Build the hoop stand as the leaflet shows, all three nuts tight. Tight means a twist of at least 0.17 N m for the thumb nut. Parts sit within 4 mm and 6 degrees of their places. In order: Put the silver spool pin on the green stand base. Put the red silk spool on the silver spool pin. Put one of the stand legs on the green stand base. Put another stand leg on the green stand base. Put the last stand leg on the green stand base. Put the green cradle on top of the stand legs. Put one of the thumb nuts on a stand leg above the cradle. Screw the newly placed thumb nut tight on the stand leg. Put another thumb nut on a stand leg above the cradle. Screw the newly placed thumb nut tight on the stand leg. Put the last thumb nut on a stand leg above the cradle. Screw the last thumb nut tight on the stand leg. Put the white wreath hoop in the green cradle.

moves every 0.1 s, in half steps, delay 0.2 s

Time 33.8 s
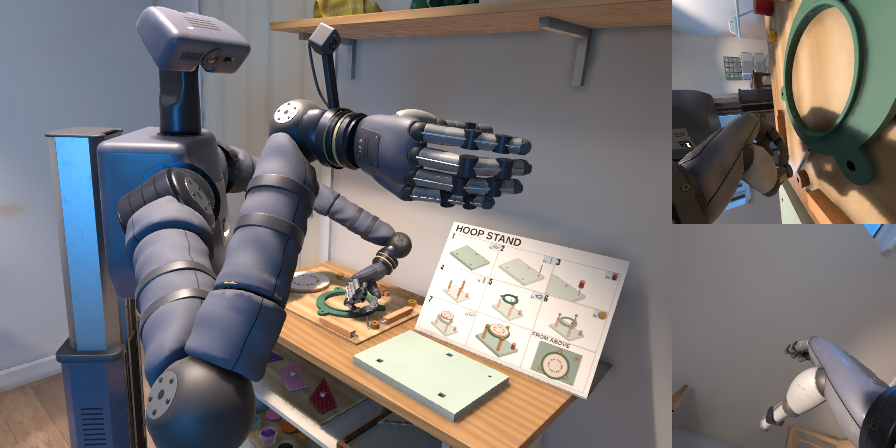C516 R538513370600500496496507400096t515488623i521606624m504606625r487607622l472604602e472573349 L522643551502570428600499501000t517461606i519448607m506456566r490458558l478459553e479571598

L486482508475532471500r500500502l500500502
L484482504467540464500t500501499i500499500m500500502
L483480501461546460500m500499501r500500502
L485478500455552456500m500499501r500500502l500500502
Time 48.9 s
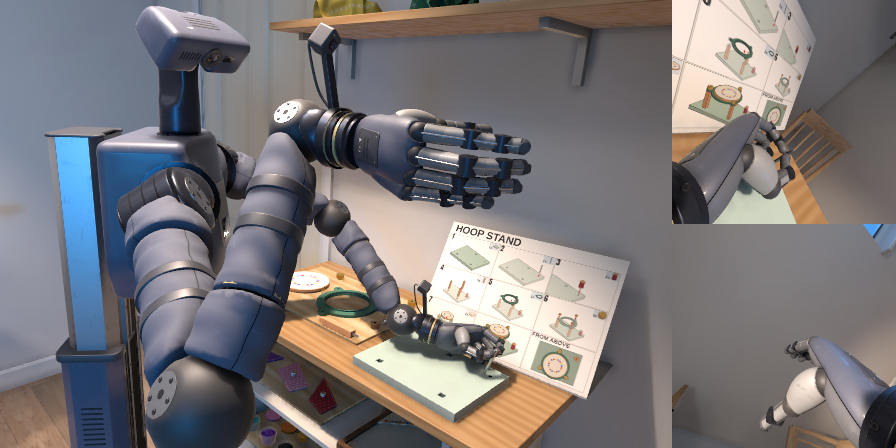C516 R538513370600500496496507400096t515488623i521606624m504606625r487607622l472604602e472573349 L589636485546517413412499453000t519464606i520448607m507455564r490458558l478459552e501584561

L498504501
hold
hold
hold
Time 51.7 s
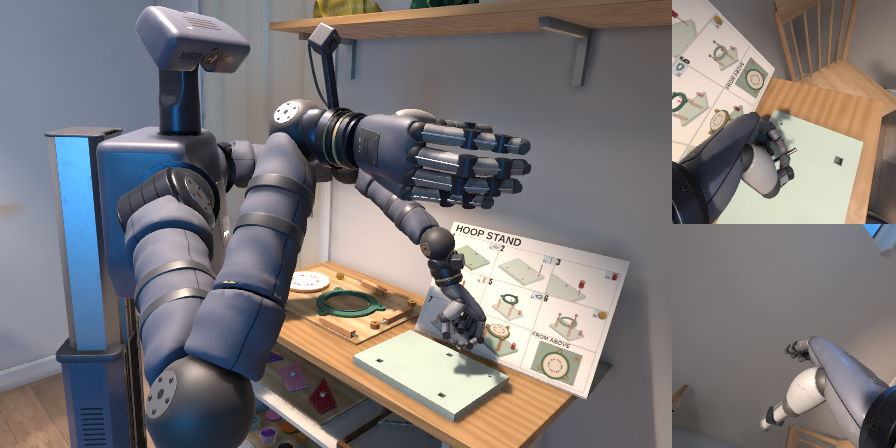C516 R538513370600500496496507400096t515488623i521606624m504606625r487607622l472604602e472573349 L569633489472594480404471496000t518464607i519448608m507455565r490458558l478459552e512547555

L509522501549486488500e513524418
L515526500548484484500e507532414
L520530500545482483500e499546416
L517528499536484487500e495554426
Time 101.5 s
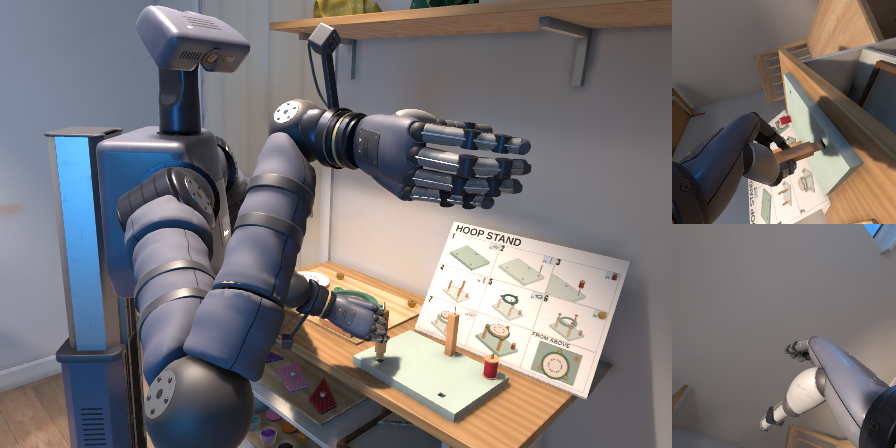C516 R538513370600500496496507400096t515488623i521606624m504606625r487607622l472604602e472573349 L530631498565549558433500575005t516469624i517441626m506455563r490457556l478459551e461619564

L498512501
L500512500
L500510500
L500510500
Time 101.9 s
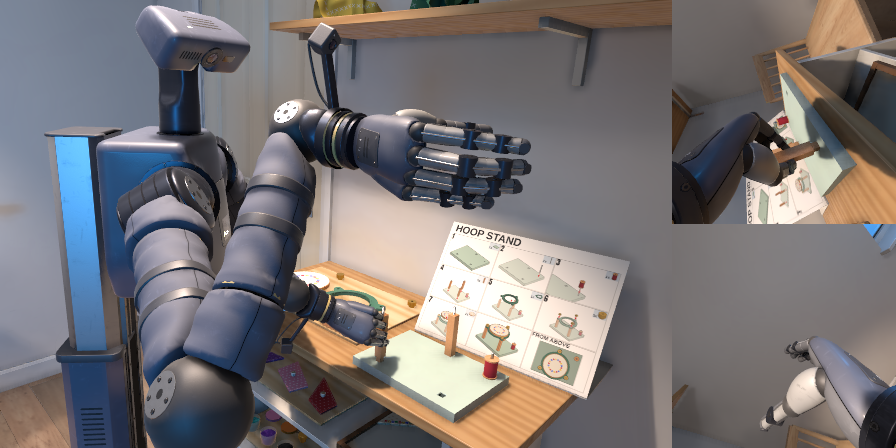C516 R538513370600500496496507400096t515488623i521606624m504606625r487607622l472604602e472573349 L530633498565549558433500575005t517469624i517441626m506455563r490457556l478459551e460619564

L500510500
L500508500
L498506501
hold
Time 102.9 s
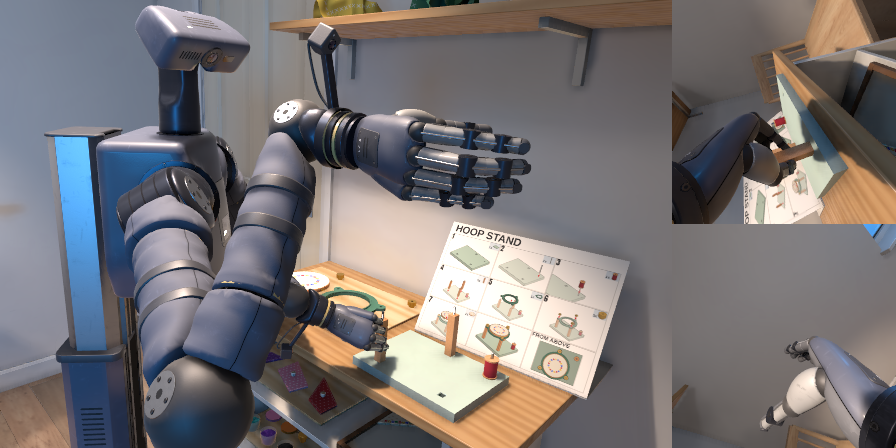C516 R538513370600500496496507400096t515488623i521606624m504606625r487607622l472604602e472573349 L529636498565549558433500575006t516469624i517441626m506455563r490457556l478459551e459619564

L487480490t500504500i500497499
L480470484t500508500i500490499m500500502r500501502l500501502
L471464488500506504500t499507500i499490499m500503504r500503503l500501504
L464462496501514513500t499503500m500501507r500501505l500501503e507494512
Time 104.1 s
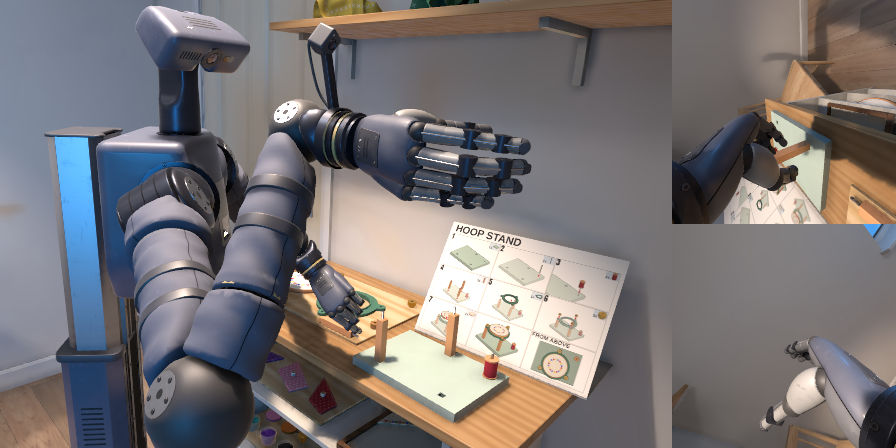C516 R538513370600500496496507400096t515488623i521606624m504606625r487607622l472604602e472573349 L514626502562573530477480595019t515477624i515429626m506457574r490459563l478461559e462608582

L472488562501542539500
L471488560499542539500
L477494559499542539500
L486500560500540537500
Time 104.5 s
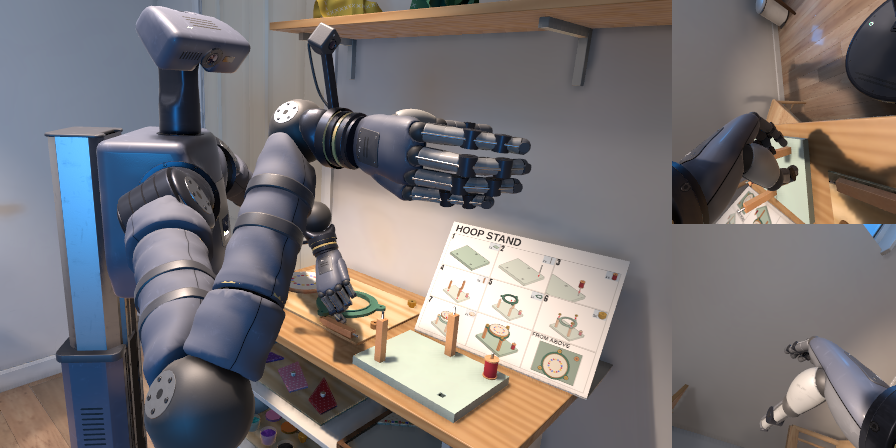C516 R538513370600500496496507400096t515488623i521606624m504606625r487607622l472604602e472573349 L507624515543590511519479596019t515477624i515429626m506457574r490459565l479461560e460584602

L501510560500540537500
L517520560503542538500
L524530557502540536500
L526538552500534530500
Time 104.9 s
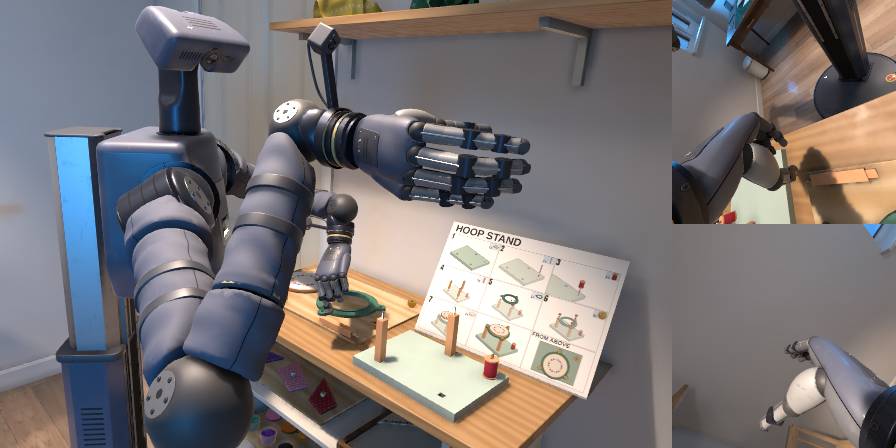C516 R538513370600500496496507400096t515488623i521606624m504606625r487607622l472604602e472573349 L506626528519598502553488584019t515477624i515429626m506457574r490459565l479461560e462579605

L523542540501526523500
L515542526502518514500
L508536514503508507500
L500526506
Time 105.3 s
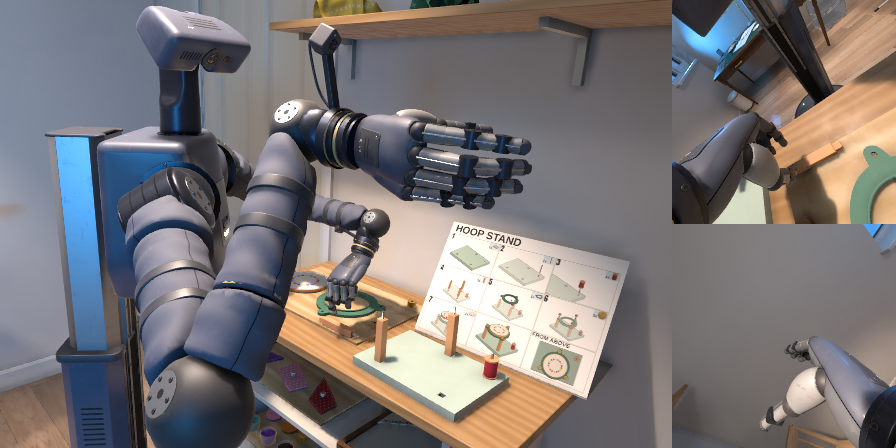C516 R538513370600500496496507400096t515488623i521606624m504606625r487607622l472604602e472573349 L509634536502600499569499572019t515477624i515429626m506457574r490459565l479461560e467581601

L500512500
L500504500499500498500
L500500500
hold
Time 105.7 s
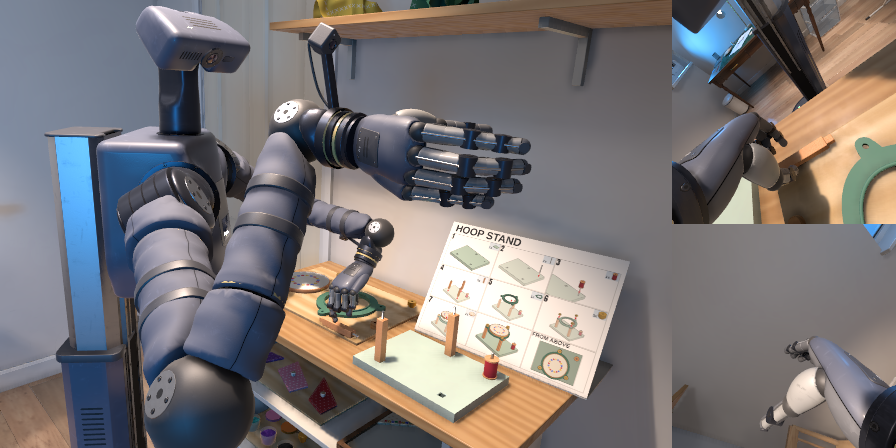C516 R538513370600500496496507400096t515488623i521606624m504606625r487607622l472604602e472573349 L510638537500600500571500571019t515477624i515429626m506457574r490459565l479461560e469583599

hold
L500512500t500496500i500504500
L500524500t500495500i500505500
L500530500t500495500i500505500
L500530500t500495500i500505500
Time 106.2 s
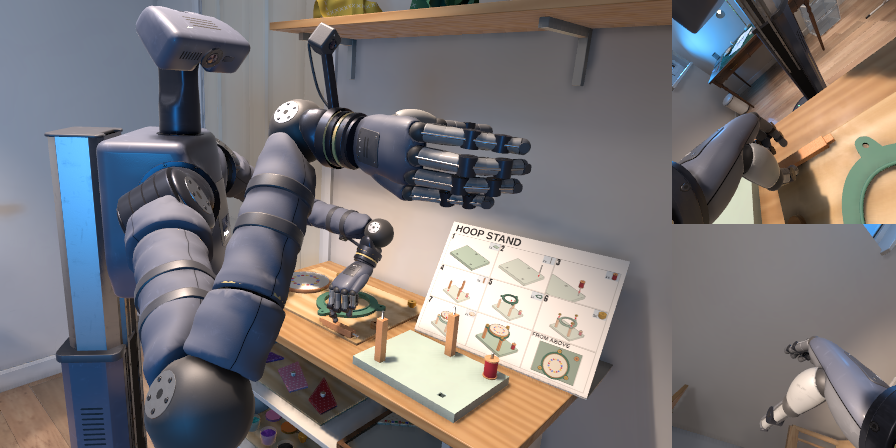C516 R538513370600500496496507400096t515488623i521606624m504606625r487607622l472604602e472573349 L510639537500600500571500571018t515477624i515430626m506457574r490459565l479461560e469584599

L500524500t500496500i500505500
L500516500t500496500i500506500
Lt499496500i500506500
Lt499498500
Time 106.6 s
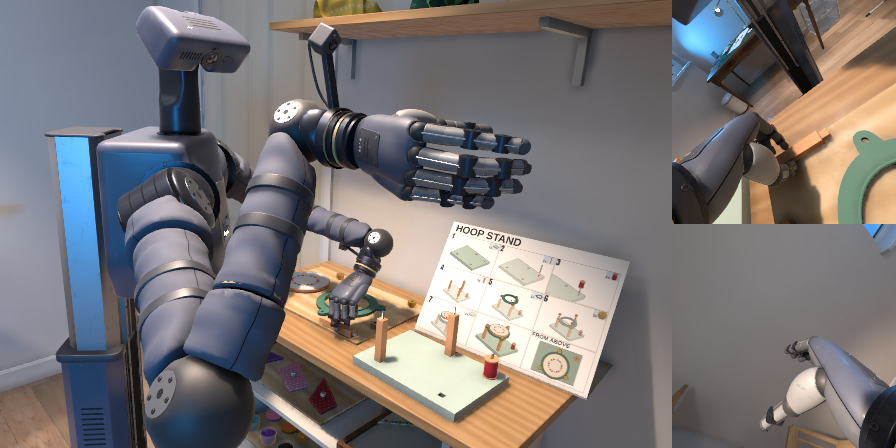C516 R538513370600500496496507400096t515488623i521606624m504606625r487607622l472604602e472573349 L510645537500600500571500570008t515470624i516436626m506457574r490459565l479461560e468586597

Lt500494498i501507498m500500499l500500499
Lt501487496i502512495m500500497r500500497l500500497
Lt502482494i503517493
Li503516494m500500497r500500497l501500497
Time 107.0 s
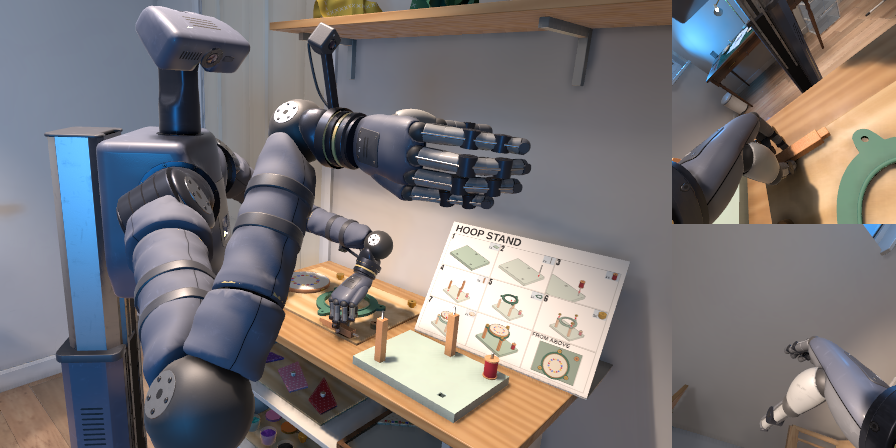C516 R538513370600500496496507400096t515488623i521606624m504606625r487607622l472604602e472573349 L510646537500600500571500570005t515469625i516440626m506457574r490459565l479461559e468586597

Lt502482494i503516494m500500497r500500497l501499497
L500500500m500500497
Lm500500497r500500497l500500498
L500496500m500500497r500499497l500500498
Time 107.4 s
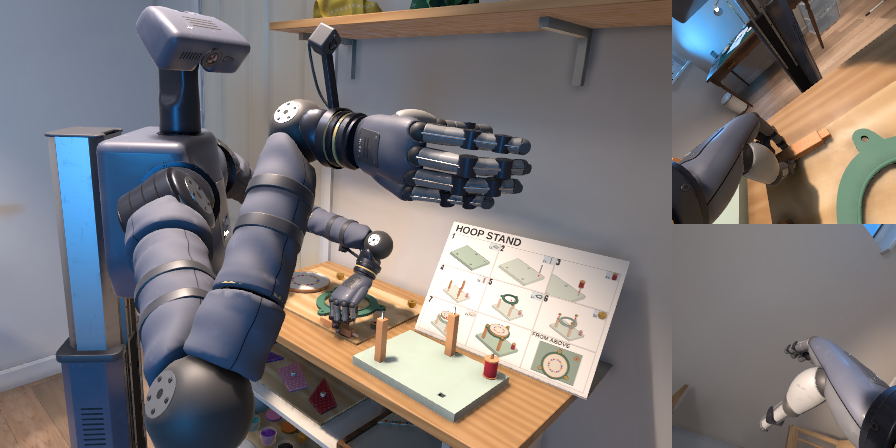C516 R538513370600500496496507400096t515488623i521606624m504606625r487607622l472604602e472573349 L510646537500600500571500570004t515468624i516440625m506457570r490459562l479460556e468586597

L500490500
L499480498m500500497r500499498l500499498
L497470493500496496500
L491458480500492489500m500500497r499499498l500499498
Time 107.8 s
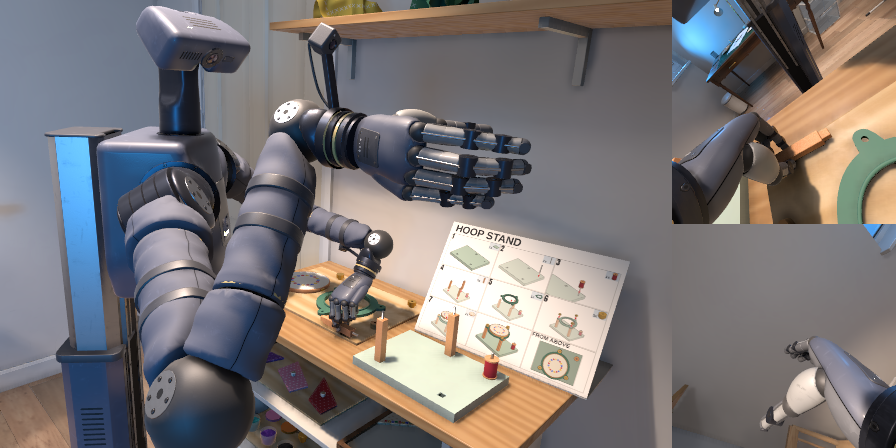C516 R538513370600500496496507400096t515488623i521606624m504606625r487607622l472604602e472573349 L510645537500600500571500570004t515468624i516440625m506456567r490459558l479460553e468586598

L485448465499486481500
L481442449499480472500
L479440439499476466500m500499499r500499500l500499500
L485442433499474461500
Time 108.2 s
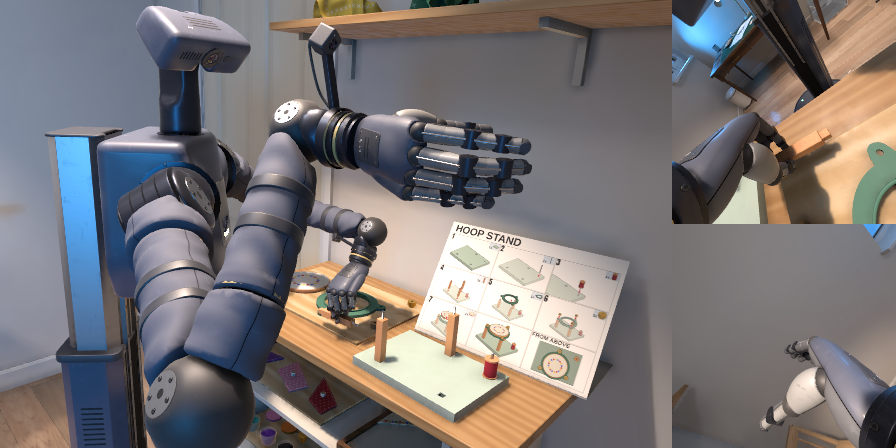C516 R538513370600500496496507400096t515488623i521606624m504606625r487607622l472604602e472573349 L508635531511599500564493576004t515468624i516440625m506456564r490458556l478459551e465582601

L497450430498472460500
L511460428497472458500
L522468428499470457500
L532474426499470457500
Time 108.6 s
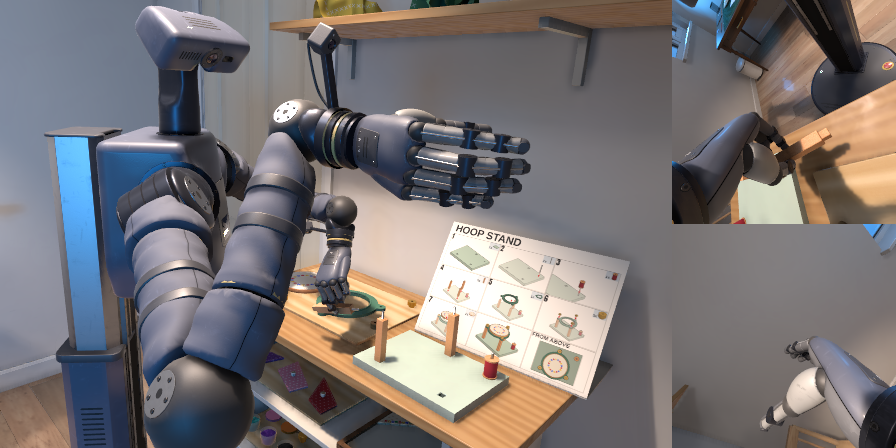C516 R538513370600500496496507400096t515488623i521606624m504606625r487607622l472604602e472573349 L507623517540592505543476587005t515468624i516440625m506455563r490457556l478458551e465583601

L538480425497470458500
L539484427497470456500
L537486433498470455500
L533486439501470456500t503482494
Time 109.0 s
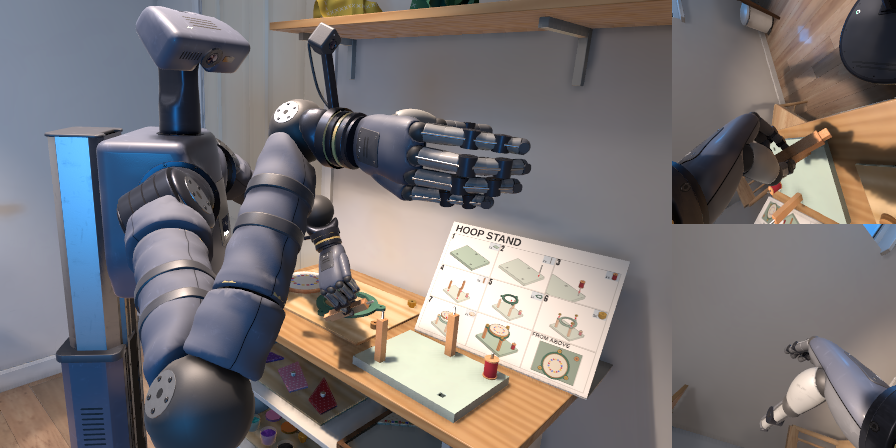C516 R538513370600500496496507400096t515488623i521606624m504606625r487607622l472604602e472573349 L514618503562577515517469593005t515468624i516440625m506455563r490457556l478458551e473591591

L531488444501470456500
L536494446498470455500
L542500445498470455500
L556508446501470456500
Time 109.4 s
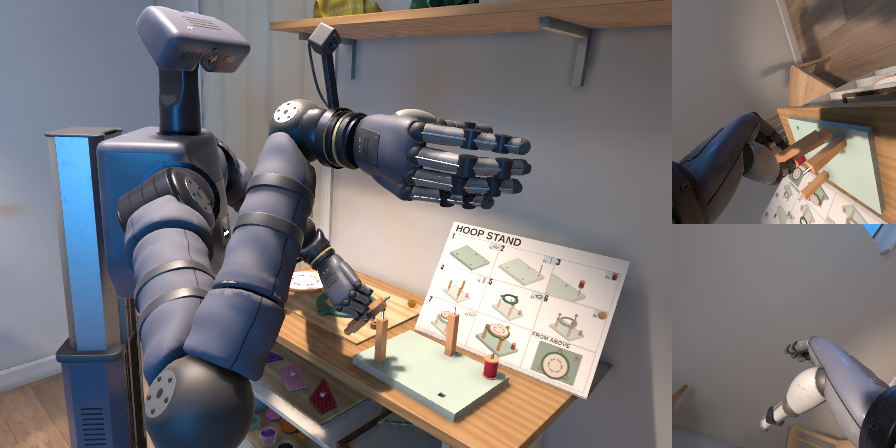C516 R538513370600500496496507400096t515488623i521606624m504606625r487607622l472604602e472573349 L523613489579554530485469594005t516468624i516440625m506455563r490457556l478458551e480604571

L566516446502470458500e515518418
L574524449501472461500e517508421
L580532453502474462500
L581538461502478464500
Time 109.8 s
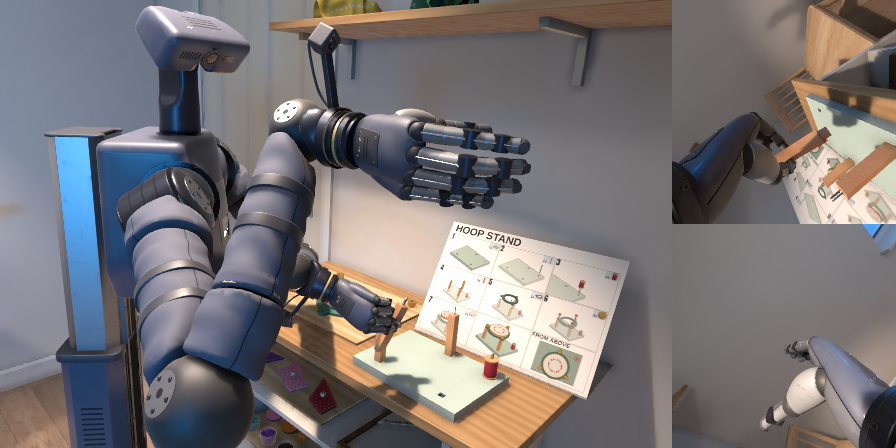C516 R538513370600500496496507400096t515488623i521606624m504606625r487607622l472604602e472573349 L534613478583528549455480587005t516468624i516440625m506455563r490457556l478458551e483610552

L577542467502480469500
L562542476501484476500
L543540484500490485500
L524532494501496493500
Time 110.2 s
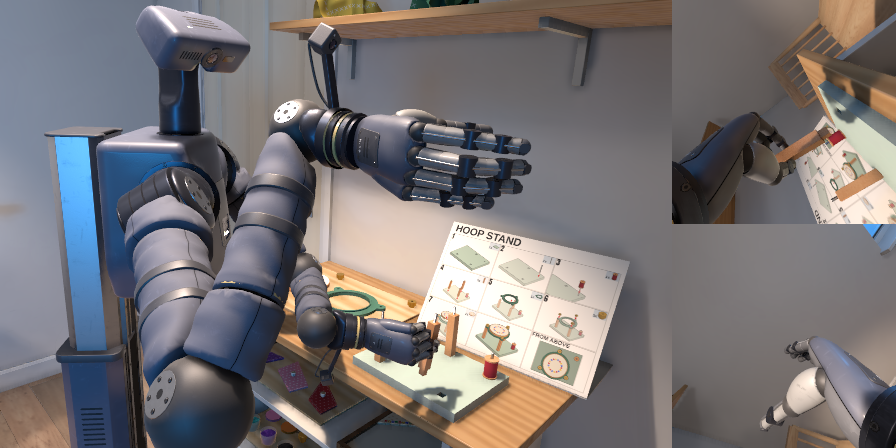C516 R538513370600500496496507400096t515488623i521606624m504606625r487607622l472604602e472573349 L553620468576504565436496576005t516468624i516440625m506455563r490457556l478458551e485611532

L509522501501498497500
hold
hold
hold
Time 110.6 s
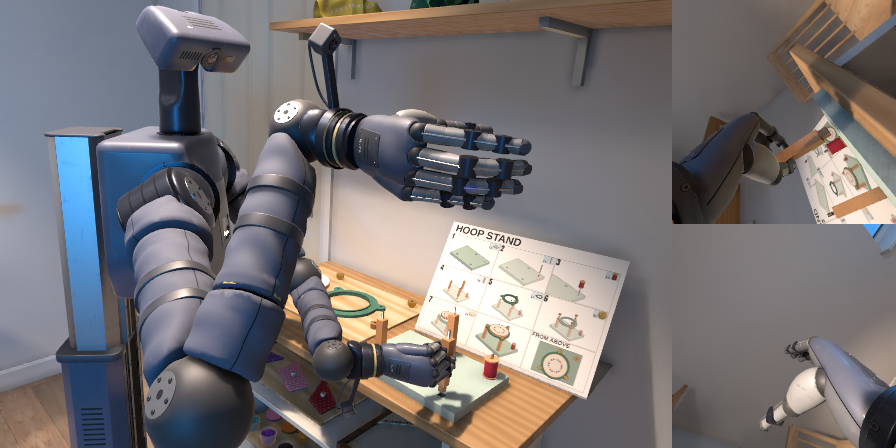C516 R538513370600500496496507400096t515488623i521606624m504606625r487607622l472604602e472573349 L557626467574500567433500574005t516468624i516440625m506455563r490457556l478458551e484611528

hold
L501500502
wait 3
L501502502
L500504504499500498500
L500508504
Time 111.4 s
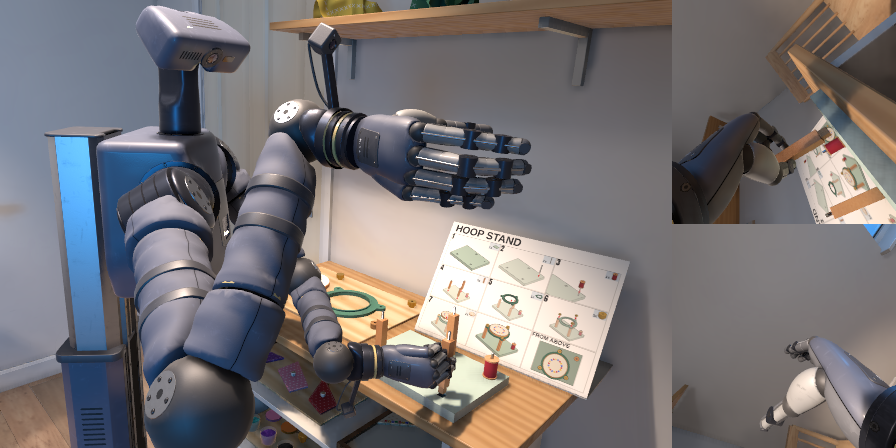C516 R538513370600500496496507400096t515488623i521606624m504606625r487607622l472604602e472573349 L557626467574500567433500574005t516468624i516440625m506455563r490457556l478458551e484611528

L499510503
L498510501
L500510500
L500512500
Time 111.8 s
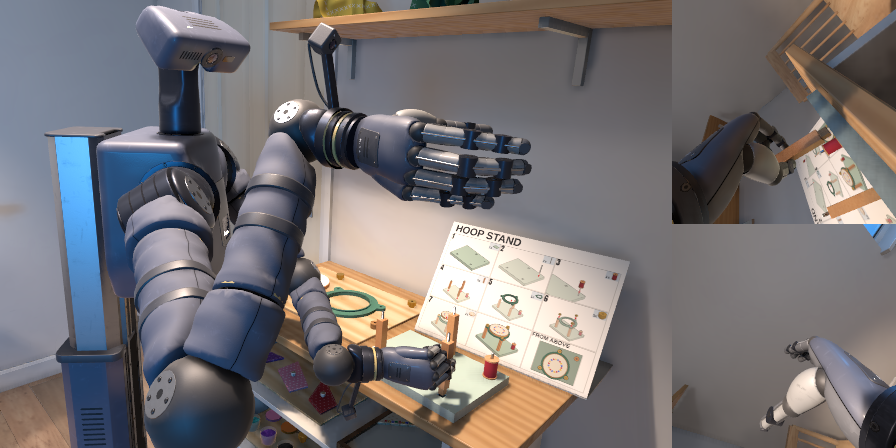C516 R538513370600500496496507400096t515488623i521606624m504606625r487607622l472604602e472573349 L557628468574500567433501574005t516468624i516440625m506455563r490457556l478458551e484612528

L500512500
L500512500
L498510501
L498508501
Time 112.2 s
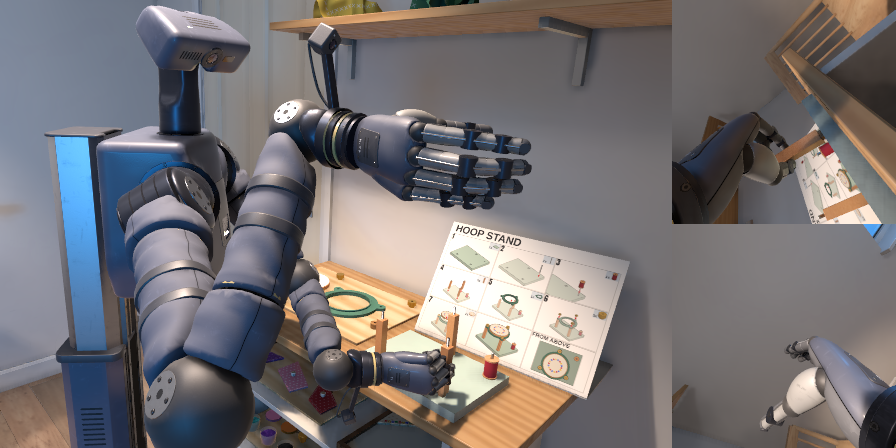C516 R538513370600500496496507400096t515488623i521606624m504606625r487607622l472604602e472573349 L557630467574500567433501574005t516468624i516440625m506455563r490457556l478458551e483612528

hold
hold
L500500500t503486496i501513496
L499500498t501494499i500505499
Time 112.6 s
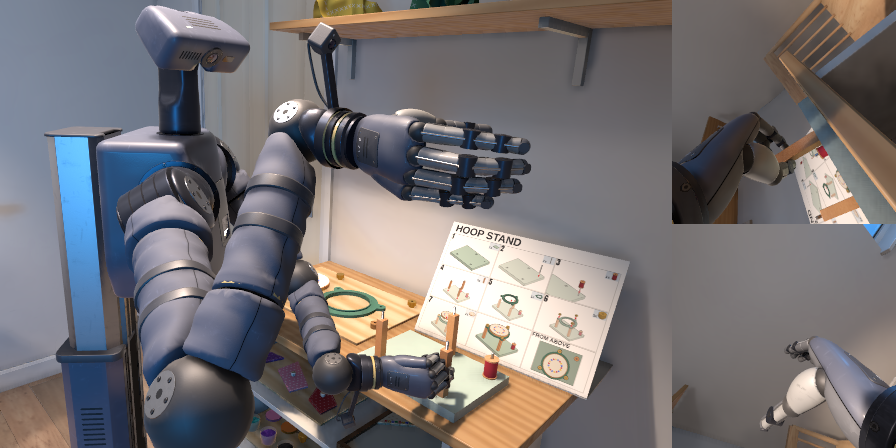C516 R538513370600500496496507400096t515488623i521606624m504606625r487607622l472604602e472573349 L557632467574500567433501574005t516468624i516440625m507455563r490457556l478458551e483613527

L496498495t500501500i500499500e505496496
L492494492t500502500i501498500
L486486486t500503500i500497500
L477480481t500504500i500496500
L475476478t500510500i500489500m500502503r500500503l500500502
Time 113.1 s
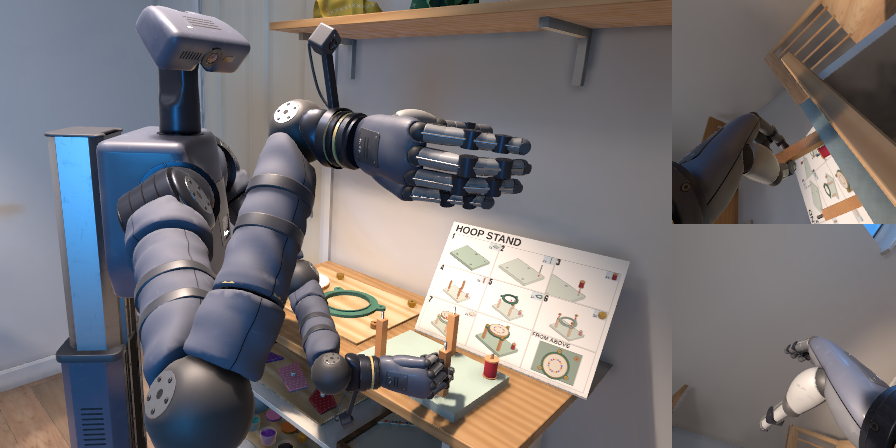C516 R538513370600500496496507400096t515488623i521606624m504606625r487607622l472604602e472573349 L555630466574500567433500574009t515470625i516437626m507455563r490457556l478458551e483612526

L478472479t500518500i500482500m500501507r500500504l501502505
L483462485t500517500i500483500m500501509r500501503l500502503
L491456493i499489500r500502506l501502505
L497460497m500499504
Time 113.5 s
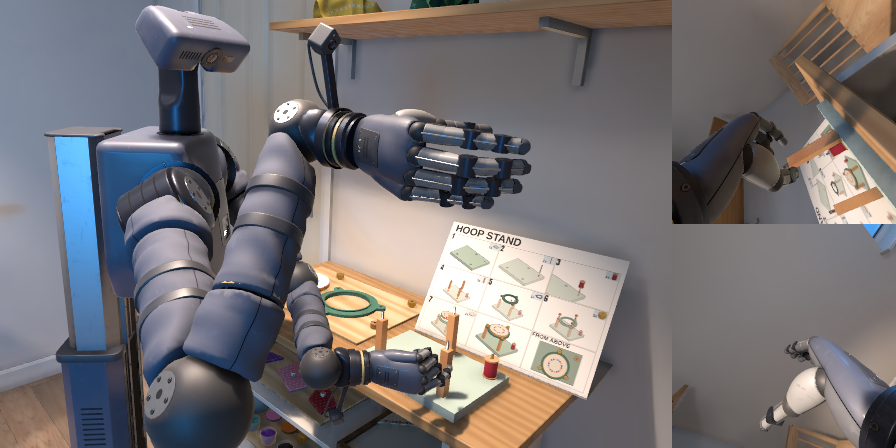C516 R538513370600500496496507400096t515488623i521606624m504606625r487607622l472604602e472573349 L551625462574500567433501574028t515483625i516423626m507457568r490457559l478459554e483612524

L498470501m500499502r500500503l501501503
L500484500m500500502r500500502l500500502
L500496500
hold
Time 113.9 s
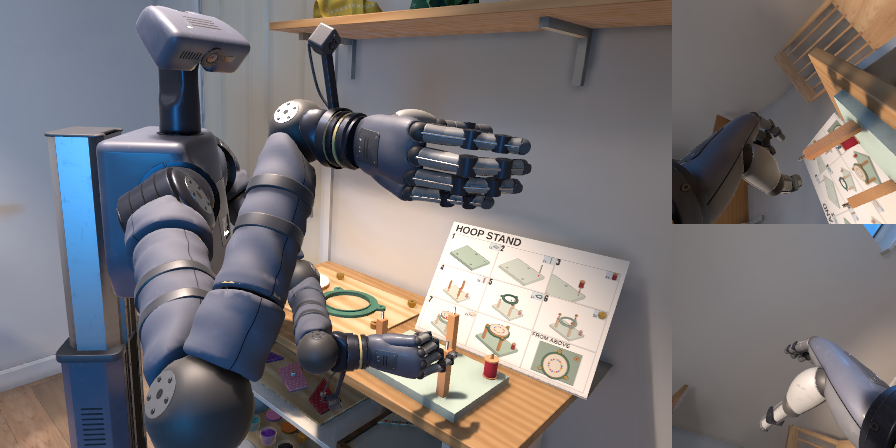C516 R538513370600500496496507400096t515488623i521606624m504606625r487607622l472604602e472573349 L550617461574500567433501574040t515491625i515416626m507456574r490459564l479461559e484611524

Lr500501501
hold
hold
hold
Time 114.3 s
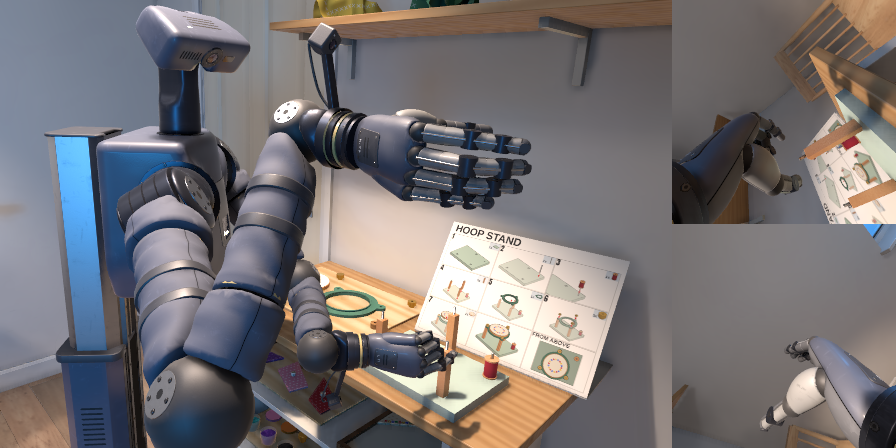C516 R538513370600500496496507400096t515488623i521606624m504606625r487607622l472604602e472573349 L550617461574500567433501574040t515491625i515416626m507457574r490460566l478461560e484611524

Lt500501500i500498500
Lt500506500i500492500
Lt500514500i500485499
Lt500518499i500483498
Lt500515498i500487498
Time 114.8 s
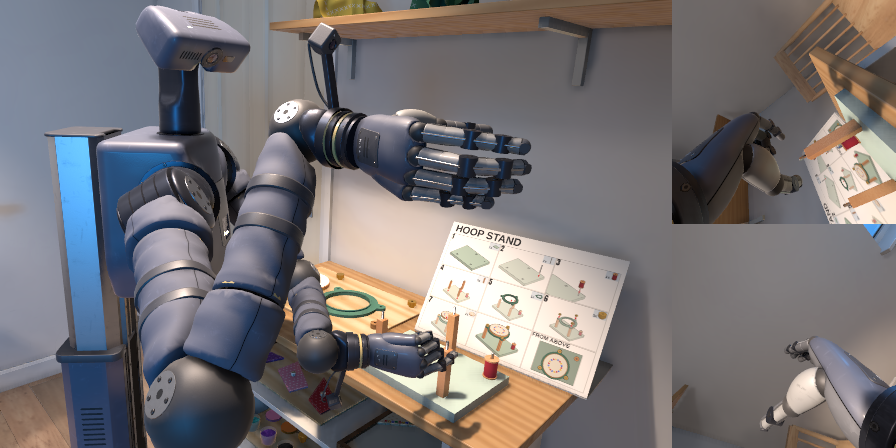C516 R538513370600500496496507400096t515488623i521606624m504606625r487607622l472604602e472573349 L550617461574500567433501574046t515495625i515411626m507457574r490460566l478461560e484611524

hold
hold
hold
L496496512498498501500t499495501i500501500
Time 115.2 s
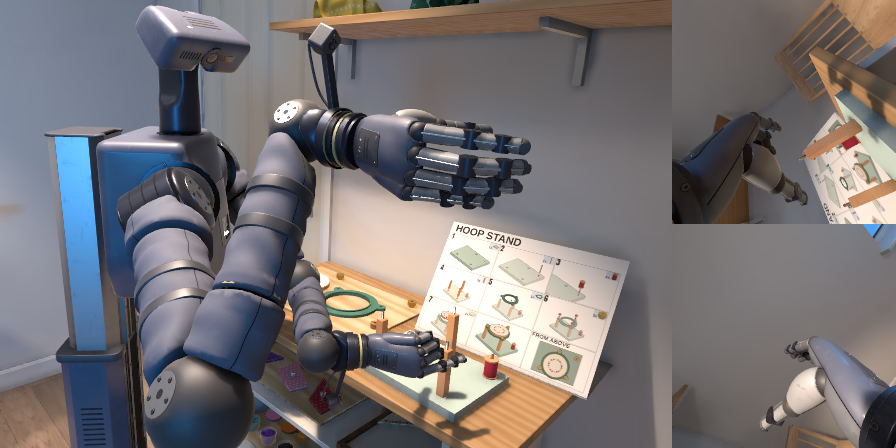C516 R538513370600500496496507400096t515488623i521606624m504606625r487607622l472604602e472573349 L550617461574500567433501574070t515511623i515395624m507457574r490460566l478461560e484611524

L495490528495498504500t500485502i500509502e505500526
L490484550492498508500t500484500i500512502e504502550
L486478569488498512500t500488496i500515496e497506566
L484478585485498515500t500491490i500512493e490506580
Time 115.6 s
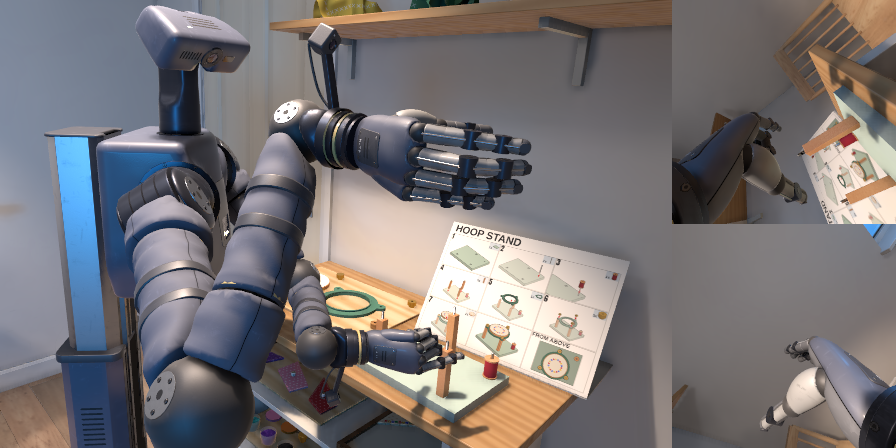C516 R538513370600500496496507400096t515488623i521606624m504606625r487607622l472604602e472573349 L549617464574502568432501574064t515506624i515398624m507457574r490460566l478461560e484611527

L480482593485498515500t501489484i501512485e486504586
L479488595485496515500t501490486i501511486e478502587
L480494597485496515500t500491491i501510490e473500585
L480498597483496516500t499497498i499500502r500500499e468496589
